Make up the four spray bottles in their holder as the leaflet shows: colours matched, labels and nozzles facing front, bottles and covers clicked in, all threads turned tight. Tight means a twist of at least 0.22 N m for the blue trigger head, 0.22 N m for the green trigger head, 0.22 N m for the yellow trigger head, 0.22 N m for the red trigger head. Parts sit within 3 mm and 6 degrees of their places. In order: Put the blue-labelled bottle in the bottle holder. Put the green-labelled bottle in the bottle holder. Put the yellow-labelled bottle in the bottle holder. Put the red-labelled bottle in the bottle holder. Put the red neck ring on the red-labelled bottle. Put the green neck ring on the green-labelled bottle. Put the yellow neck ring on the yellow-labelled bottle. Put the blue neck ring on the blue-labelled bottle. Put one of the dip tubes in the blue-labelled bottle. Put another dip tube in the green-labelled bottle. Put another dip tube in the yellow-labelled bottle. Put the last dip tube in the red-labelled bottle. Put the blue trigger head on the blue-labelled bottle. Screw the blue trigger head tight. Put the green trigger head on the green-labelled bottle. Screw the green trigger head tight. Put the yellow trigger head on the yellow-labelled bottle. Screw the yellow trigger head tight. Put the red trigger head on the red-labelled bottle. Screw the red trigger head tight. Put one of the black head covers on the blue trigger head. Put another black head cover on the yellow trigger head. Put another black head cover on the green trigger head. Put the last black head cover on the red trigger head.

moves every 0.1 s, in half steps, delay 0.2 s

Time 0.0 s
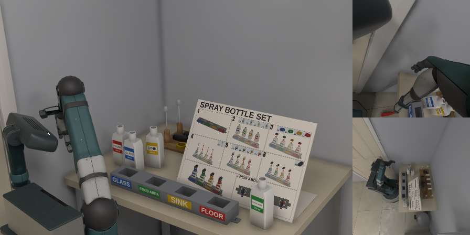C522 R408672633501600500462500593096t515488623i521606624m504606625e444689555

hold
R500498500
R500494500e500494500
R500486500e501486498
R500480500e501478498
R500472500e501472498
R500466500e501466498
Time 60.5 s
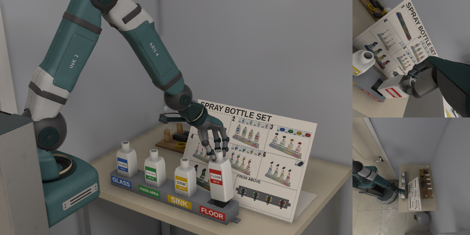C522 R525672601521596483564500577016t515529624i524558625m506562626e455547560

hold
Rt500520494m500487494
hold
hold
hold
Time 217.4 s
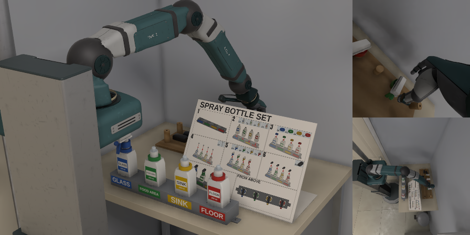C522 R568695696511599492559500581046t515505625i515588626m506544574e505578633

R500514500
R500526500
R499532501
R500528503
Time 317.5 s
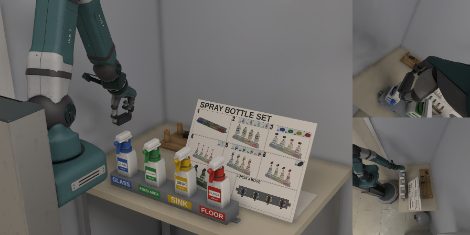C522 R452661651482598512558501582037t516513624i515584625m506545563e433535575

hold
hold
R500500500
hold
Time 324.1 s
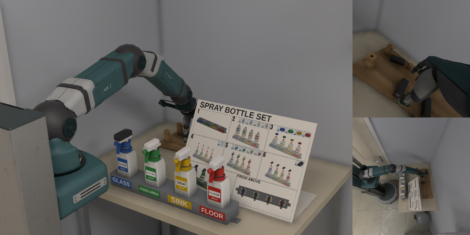C522 R509705713492600506559500581051t515502624i515592625m506544574e463605619

R500530500
R500526500
R500522500
R500516500
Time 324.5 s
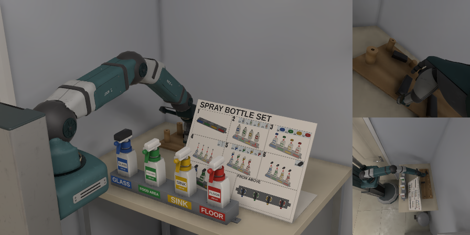C522 R509712713492600505559500581051t515502624i515592625m506544574e464611620

R500510500t500505500i500494500
hold
Ri500494500
Rt500504500i500494500
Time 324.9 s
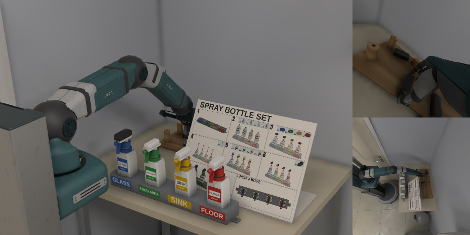C522 R509715713492600505559500581047t515504624i516589625m506544574e464614620

Rt500504500i500494500
Rt500504500i500494500
Rt499500500i500499500
Rt500503500i500496500m500500498
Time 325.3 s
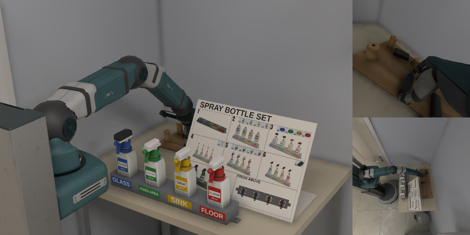C522 R509715713492600506559500581040t515508624i515583625m506544574e464614620

R500500500499498499500m500500497
R497500500494484489500t501504500m500500497
R496502502490468479500t500504500i500496500m500500497
R494502503487458474500m500500497
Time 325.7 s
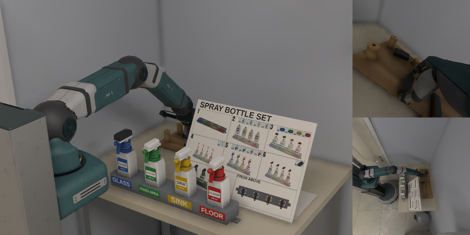C522 R509715713493600505557500582040t515508624i515582625m506544572e464614620

R494502503486456471500
R494502500489458471500
R496502499494462472500
R496500499497476480500
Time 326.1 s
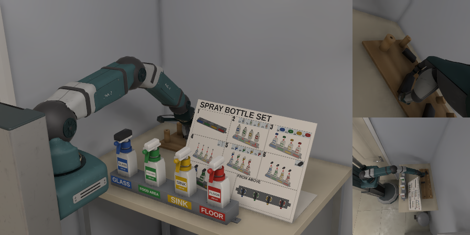C522 R509716713513599496530500595039t515508624i515582625m506544569e463615621

R497500500498490493500
hold
hold
Rt500506500i501494500
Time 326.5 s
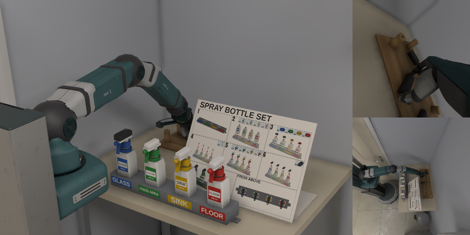C522 R509716713524597496516500599039t515508624i515582625m506544569e462613621

R500498500t500512499i501489499m500500499
R500484500t501519498i502482498m500500497
R498466496t501520498i502481497
R490448479t501520498i501480497m500500497
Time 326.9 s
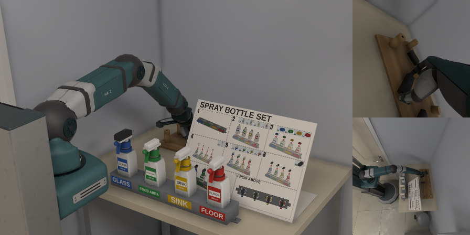C522 R509715713524597496516500599038t515509624i515581625m506544568e462613621

R478438457i501480497m500500497
R466428432m500501498
R458424411497500503500m500501498
R459424398493502504500
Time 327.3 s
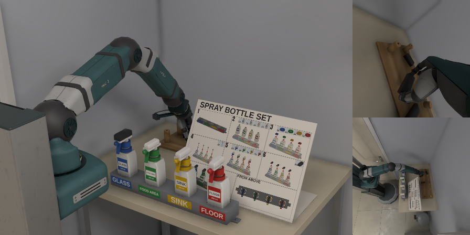C522 R505704707525597497516499599038t515510624i515581625m506544564e461600619

R463428394492504506500
R470432389490508507500
R477436385489510509500
R484440380489512509500
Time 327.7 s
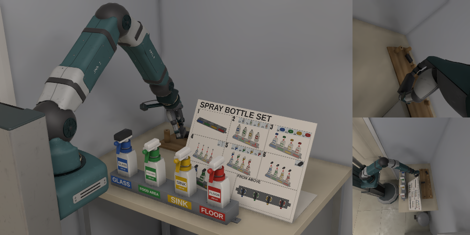C522 R496689686522597494518502598038t515510624i515581625m506545563e456574609

R490444380492514509500
R498450383493518507500
R505456387497518506500
R513462394499520504500
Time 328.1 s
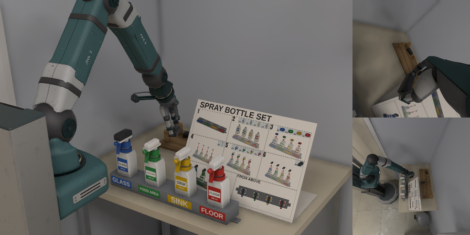C522 R492676661516598487527508596038t515510624i515581625m506545563e451556593

R516468399501520501500
R519474408503520500500
R520478415504518498500
R520482423504518498500
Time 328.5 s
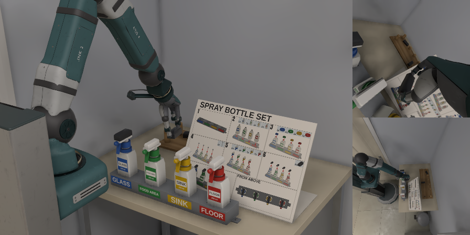C522 R493669642513598486538508592038t515510624i515581625m506545563e446546578

R521488432504516498500
R520492441503516497500
R517496450503514497500
R514500459503512497500
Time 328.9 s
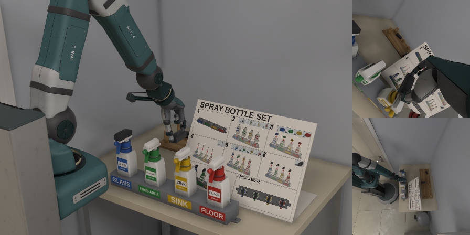C522 R496666627512599488550504587038t515510624i515581625m506545563e443541567

R512502467503508497500
R509506479503506497500
R505506489
hold
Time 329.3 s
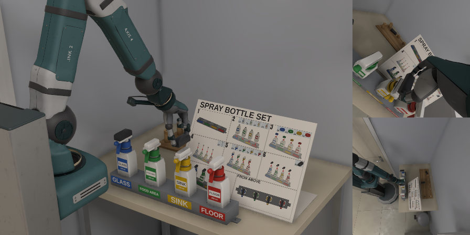C522 R498665618513599490557501582038t515510624i515581625m506545563e442540563

R501502499
hold
R501500499
hold
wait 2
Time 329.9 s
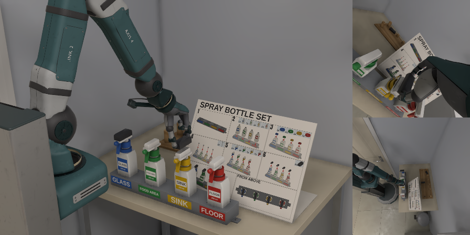C522 R499666617514599490558500581038t515510624i515581625m506545563e442540563

R500508503
R500516503
R500518503
R500516500
R499514499
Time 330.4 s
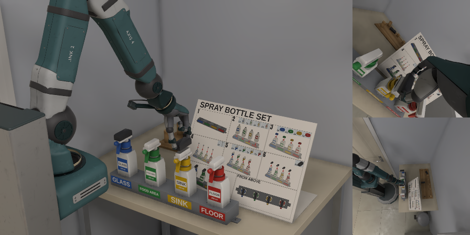C522 R499668617514599490558500582038t515510624i515581625m506545563e444541565

R500512500
R501510501
R500512500
R500512500
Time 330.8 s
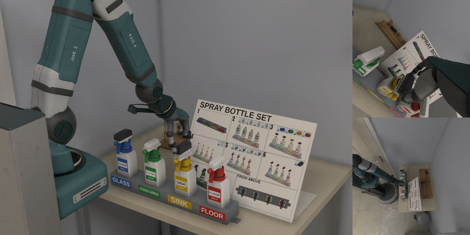C522 R499671617514599491558500582038t515510624i515581625m506545563e446542567

R500512500
R501512499
R500512497
R499514499
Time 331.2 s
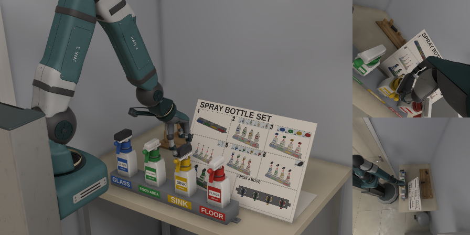C522 R499673617514599491558500582038t515510624i515581625m506545563e448543569

R500518500
R500520500
R499520499
hold
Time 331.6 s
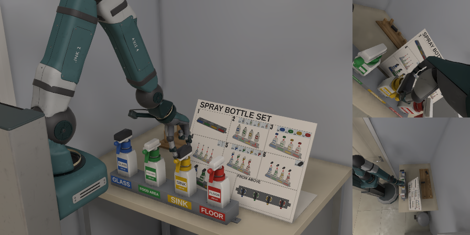C522 R499674617514599491558499582038t514510624i515581625m506545563e449544570

hold
hold
R499512499t502515499i502485499
R499508499t501505500i501495500
R499504499t500499500i500501500
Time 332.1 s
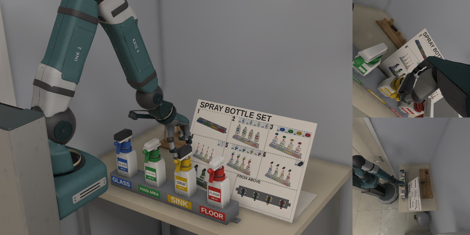C522 R499675617514599491558499582038t514509624i515580625m506545563e449544570

R499502499t500497500i500503500
Rt500495500i500504500
R500496500t500491500i500510500m500499505
R500478500t501495500m500498507
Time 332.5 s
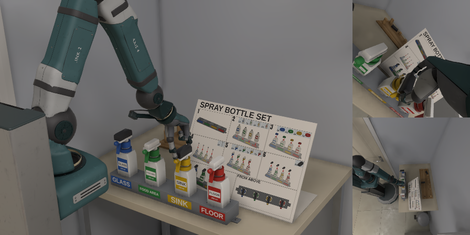C522 R499675617514599491558500582042t514507624i515584625m506545563e449544570

R500460503i500505500m500498508
R496458516499496501500m500500506
R492464534494488503500m500501504
R489482570489476503500m500501503
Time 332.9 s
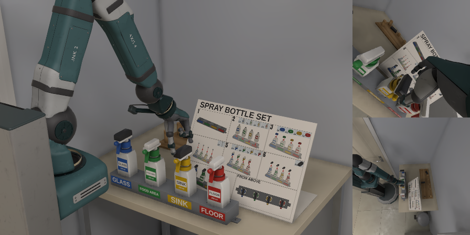C522 R499670617514599491558500582051t515502624i515592625m506543570e446542567

R483500602486468503500
R479520621482464505500
R480534627480462503500
R481544628482464502500
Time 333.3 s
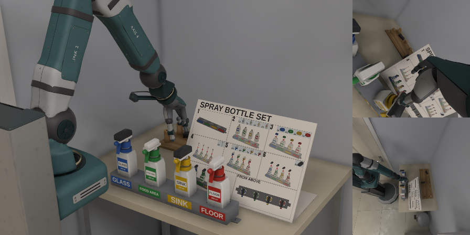C522 R497667633514598485542508590051t515502624i515592625m506544574e445543570

R480550626484466502500
R478556619484468502500
R479556610486470500500
R481550590489474500500
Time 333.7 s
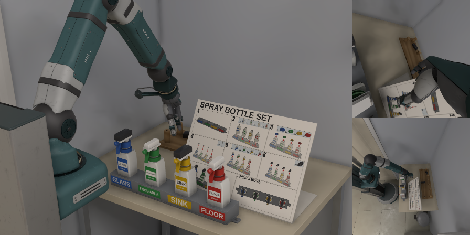C522 R494676659517595475517522596051t515502624i515592625m506544574e451554589

R482540571493480499500
R486528547496486499500
R489518529499492499500
R493508513500496500500
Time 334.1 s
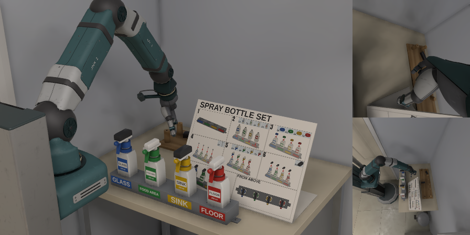C522 R492686676521593470500531595051t515502624i515592625m506544574e454568604

hold
hold
R500500500
hold
B507500500
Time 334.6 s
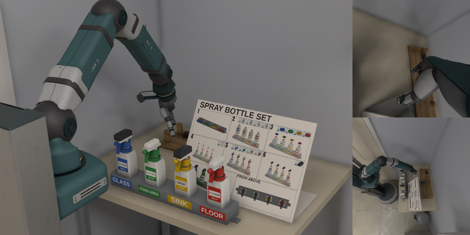C522 R491687678522593470498531595051t515502624i515592625m506544574e454571607

B520500500
B535500500
B547500500
B556500500
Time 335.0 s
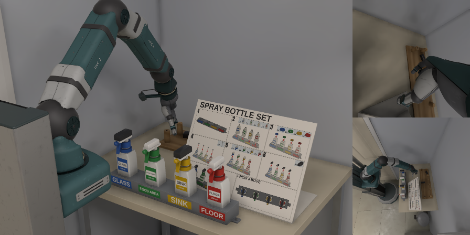C522 R493687682523593470498531595051t515502624i515592625m506544574e456571610

B561500500
B562500500
B559500500
B552500500
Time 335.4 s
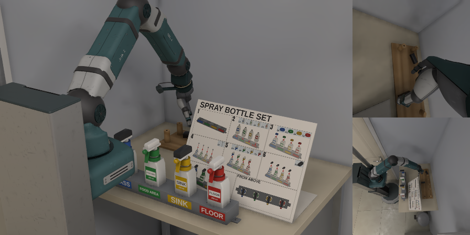C522 R508687702522593470498531595051t515502624i515592625m506544574e469571628

B542500500
B530500500
B515500500
hold
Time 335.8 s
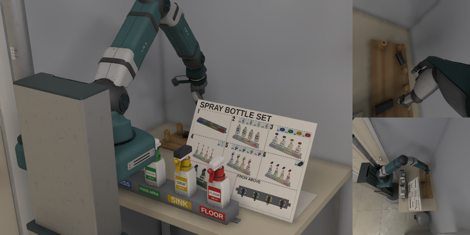C522 R520687719522593470498531595051t515502624i515592625m506544574e481571646

hold
hold
hold
hold
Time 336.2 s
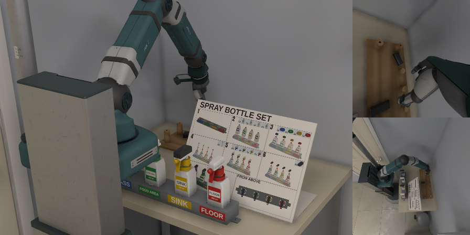C522 R521687720522593470498531595051t515502624i515592625m506544574e484571649

hold
hold
hold
R497504511500498500500
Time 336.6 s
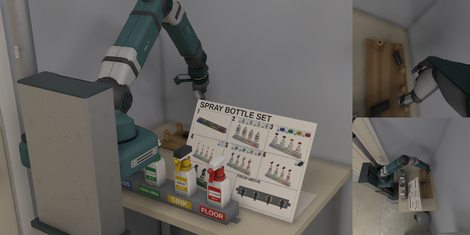C522 R521687720522593470498531595051t515502624i515592625m506544574e484571649

R492510523500496500500
R485528536494490500500
R484546543492484500500
R483548547493482499500
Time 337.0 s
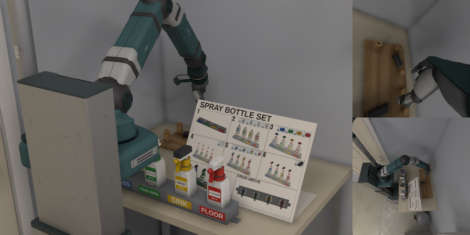C522 R520689723523593470496532595051t515502624i515592625m506544574e483572651

R481540546494482497500
R484530537496486499500
R489526529497492500500
R495520517499496499500
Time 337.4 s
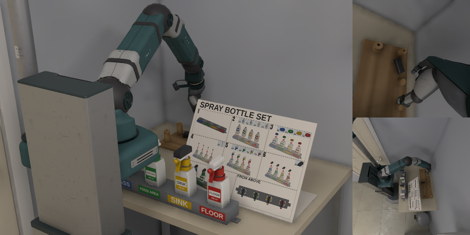C522 R517697732527591468485537592051t515502624i515592625m506544574e483584658

R497516509
R499508501500498500500
hold
hold
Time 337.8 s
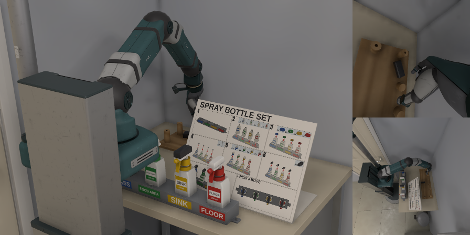C522 R516702736528590467481539590051t515502624i515592625m506544574e483591662

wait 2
R499514501
R500530503
R500536503
R500532500
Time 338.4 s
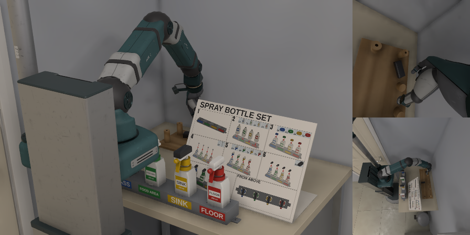C522 R516703736529590467481539590051t515502624i515592625m506544574e483592662

R500524500
R500522500
R500516500
R498510496
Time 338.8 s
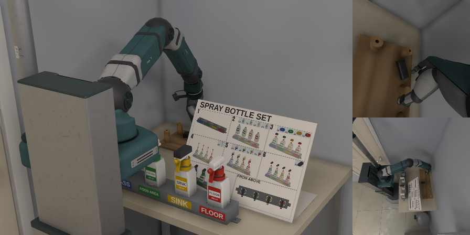C522 R516710736529590467481539590051t515502624i515592625m506544574e483596664

R492504482
R488500469
R486498465
R488498469
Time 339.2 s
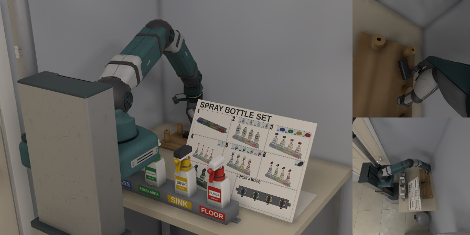C522 R515712735529590467481539590051t515502624i515592625m506544574e483597664

R489500473
R489502473500500500500
R491500475
R492500473
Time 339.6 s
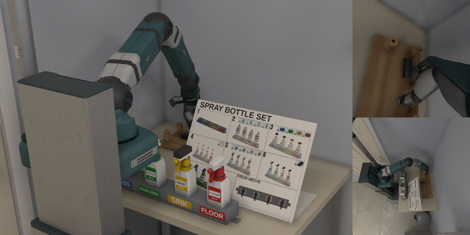C522 R512712729529590468481538590051t515502624i515592625m506544574e483591662

R494500472
R494498472
R494500472500502500500
R495500473
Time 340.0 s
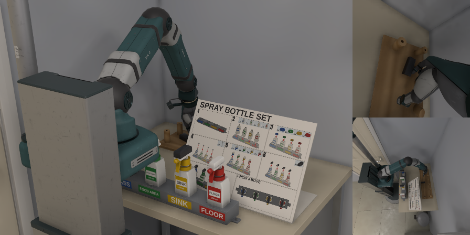C522 R510712723529590468481538590051t515502624i515592625m506544574e482587660

R494500472
R495498473
R498500482
R500500494
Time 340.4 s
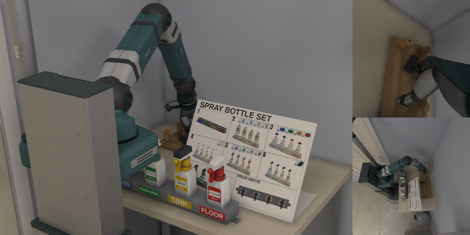C522 R509712717529590468482538591051t515502624i515592625m506544574e482583658

R502498504
R502492507
R500474506
R497460506504500498500
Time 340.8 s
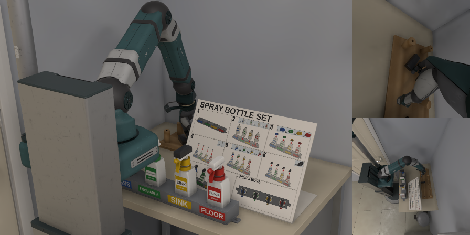C522 R509712715529590468482538591051t515502624i515592625m506544574e482582658

R485462516518494492500
R473476529534488485500
R463490536542484482500
R459500538543484480500
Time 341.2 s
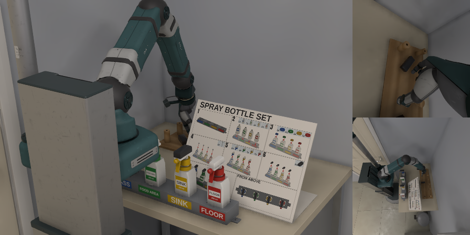C522 R508705718531591473481534592051t515502624i515592625m506544574e480577656

R464502535538486483500
R474502530532488486500
R484506520522492491500
R492512512513496495500
